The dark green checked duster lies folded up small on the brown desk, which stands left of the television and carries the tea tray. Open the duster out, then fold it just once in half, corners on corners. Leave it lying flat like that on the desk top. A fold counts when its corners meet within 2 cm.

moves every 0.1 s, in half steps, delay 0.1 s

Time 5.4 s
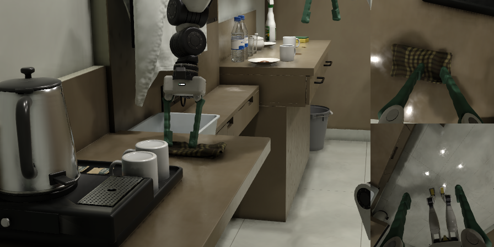C514 R621549795500600500588500547124e692449804 L497608620490594468404500529046e535471622

L441504464
L432502458
L427504454e487530501
L427504454
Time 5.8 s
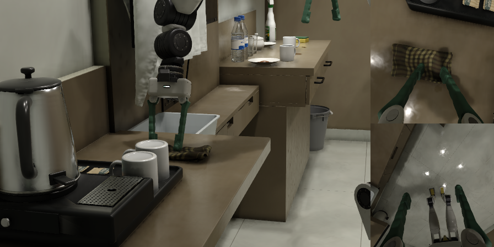C514 R621549795500600500588500547124e692449804 L486607613490594468404500529046e533473623

L434504460
L445504465
L457504474
L469504484
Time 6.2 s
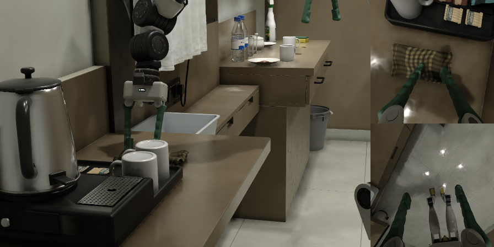C514 R621549795500600500588500547124e692449804 L472608604490594468404500529046e530480623

L485504492
hold
hold
hold
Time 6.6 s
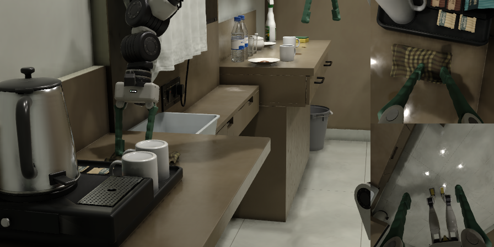C514 R621549795500600500588500547124e692449804 L468608602490594468404500529046e529482624

L499502498
L499500498498500500492
L500500498
L504500499500500500490
L504500499500500500490
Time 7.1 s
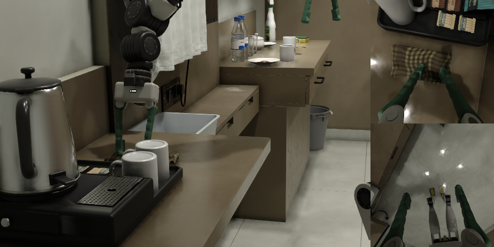C514 R621549795500600500588500547124e692449804 L468607602490594467404500529037e529482624

L504500499500500500490
L504500499500500500490
L502500499500500500490
L502500499500500500490
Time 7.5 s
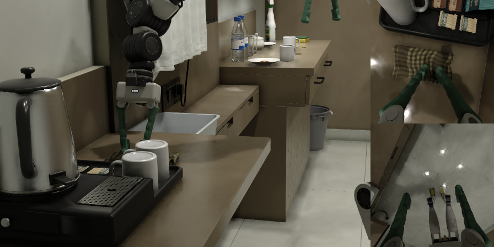C514 R621549795500600500588500547124e692449804 L469607602490594467404500529019e530481624

L504500499500500500492
L504500499500500500494
hold
L502500499
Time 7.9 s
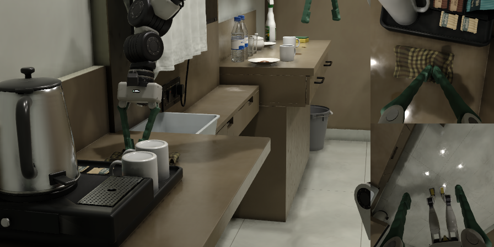C514 R621549795500600500588500547124e692449804 L470607601490594467404500529003e530481624

L504500499
L504500499
L504498499
L502496499
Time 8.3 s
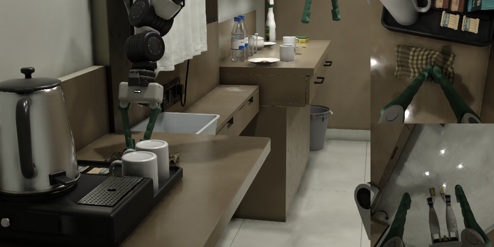C514 R621549795500600500588500547124e692449804 L471607601490594467404500529003e530480624

L500490500
L501478502
L502470507
L503478505
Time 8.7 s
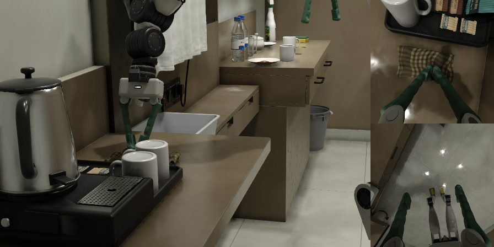C514 R621549795500600500588500547124e692449804 L471604602489594467404500529003e531478623

hold
hold
hold
hold
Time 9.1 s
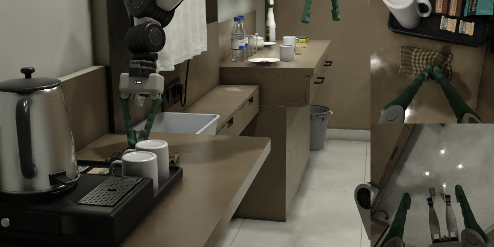C514 R621549795500600500588500547124e692449804 L471602602490594467404500529003e532476623

hold
L500498500
hold
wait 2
L504478516495500505500
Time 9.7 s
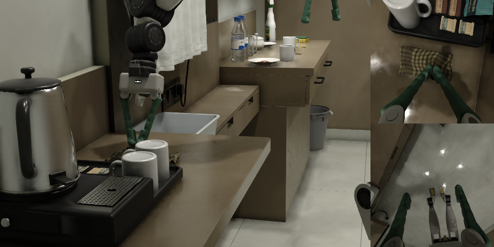C514 R621549795500600500588500547124e692449804 L471602602490594467404500529003e532476623

L507458531489502510500
L511450538487502511500
L511452538487500511500
L510456540486500513500
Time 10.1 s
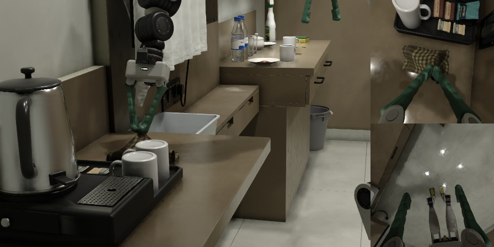C514 R621549795500600500588500547124e692449804 L473593608483590460405495531003e534470624

L511462544488502514500
L512466549490502514500
L514470551490502514500e499498506
L516472552490502516500
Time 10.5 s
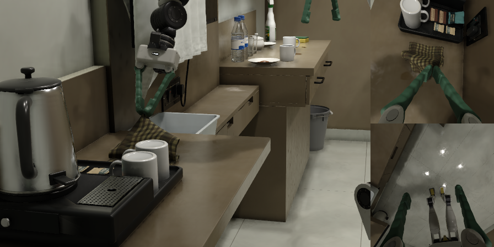C514 R621549795500600500588500547124e692449804 L475585618473584453406488532002e535465625

L514476549490502514500
L509486531494502509500
hold
hold
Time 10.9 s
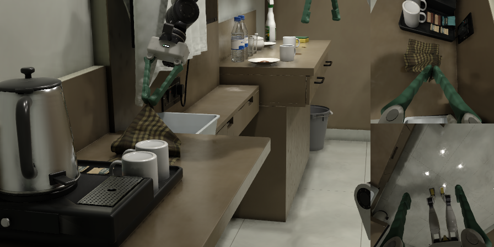C514 R621549795500600500588500547124e692449804 L478581627465579449408482535002e534466627

hold
hold
hold
hold
hold
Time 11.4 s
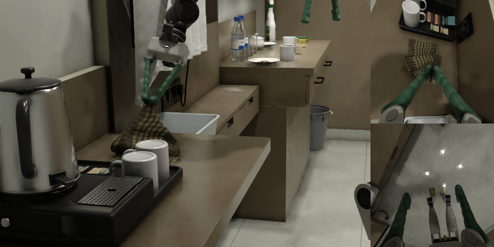C514 R621549795500600500588500547124e692449804 L478581627465579449408482535002e533466628

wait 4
L519488513503504495500
L538474528506510491500
L545472532507512489500
L548484531507510487500
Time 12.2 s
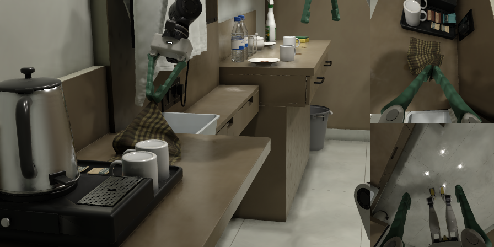C514 R621549795500600500588500547124e692449804 L481578630466581452409484538002e536462627

L548498529509510488500
L549510527509512488500
L551518526507512487500
L552522524507510489500
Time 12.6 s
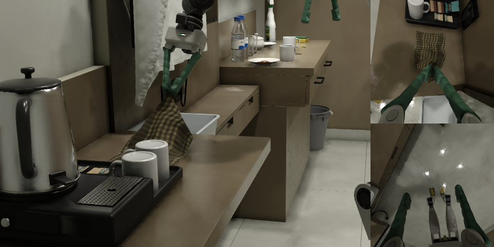C514 R621549795500600500588500547124e692449804 L492577636469586460411489545002e541457624

L531514514504506493500
L509504504
hold
L500500500
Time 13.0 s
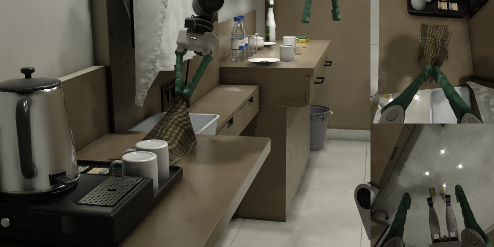C514 R621549795500600500588500547124e692449804 L499580639472589464413492549002e541457623

hold
L500500500
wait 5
L517532506501502496500
L536564513501504494500
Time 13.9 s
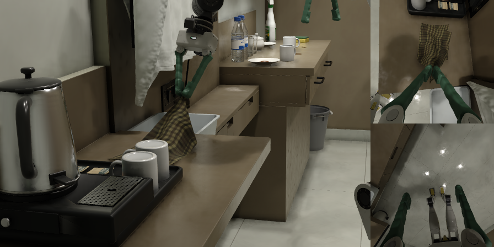C514 R621549795500600500588500547124e692449804 L499580639472589464413492549002e541457623

L540574514501504494500
L534568511503502495500
L529562509504502493500
L523554506503500495500
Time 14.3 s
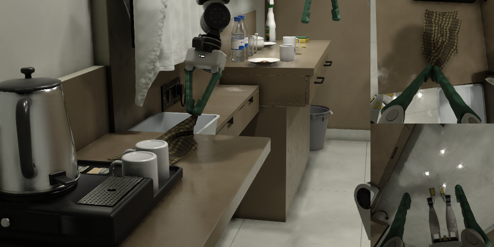C514 R621549795500600500588500547124e692449804 L506594642475591466414495551002e535466625

L515550504503500495500
L512544503503500495514
L508526502
L504506499502500500527e501506494
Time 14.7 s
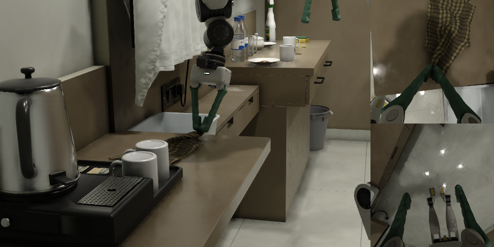C514 R621549795500600500588500547124e692449804 L510606643479592468414498551003e531474625

hold
L500496502500500500511
L500496500
L500490500502498500500
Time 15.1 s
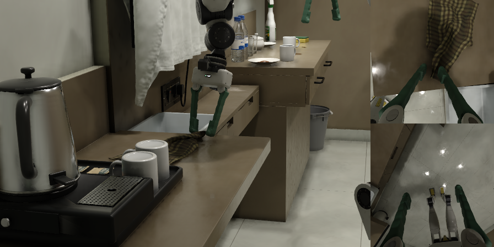C514 R621549795500600500588500547124e692449804 L511606643479593469414497551036e532474625

L501472502506490500500
L503456505511480499500
L503468505509484498500
hold
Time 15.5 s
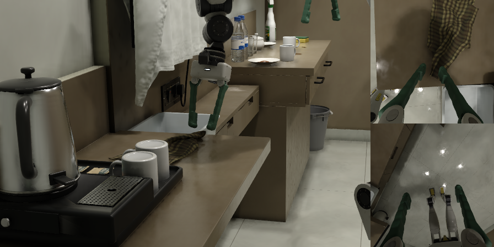C514 R621549795500600500588500547124e692449804 L511601644481594471410495544037e535469623

L498500500
hold
L500500500
hold
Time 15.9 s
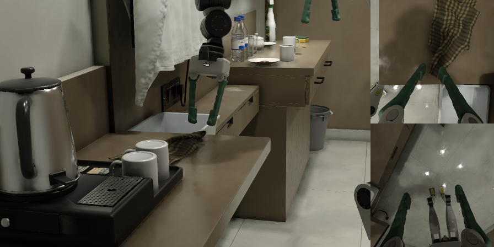C514 R621549795500600500588500547124e692449804 L511599644483594472409495541037e536467623

L487496493504492501500
L465488483508476502500
L451482475512466503500
L447480472514464503500
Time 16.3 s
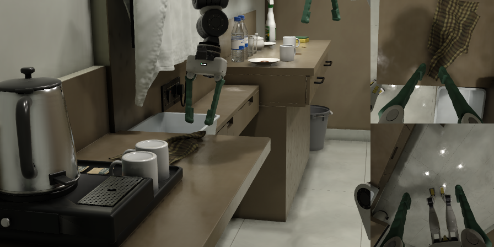C514 R621549795500600500588500547124e692449804 L508598642484595473406494534037e537465622

L447484472514464503500
L445486472514462503500
L446488470514462503500
L446492470514464503500
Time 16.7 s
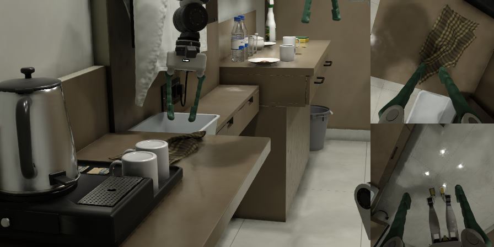C514 R621549795500600500588500547124e692449804 L496594636489597479401489506037e541463619

L446496470512464503500e500520485
L448500470512462501500
L448504468510462501500
L446508468508462500500
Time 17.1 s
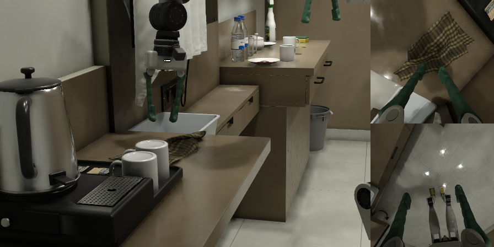C514 R621549795500600500588500547124e692449804 L485593629492599486403489477037e541467616

L446512468509462498500
L447516466509462498500
L447518464509462498500
L445520465509462498500
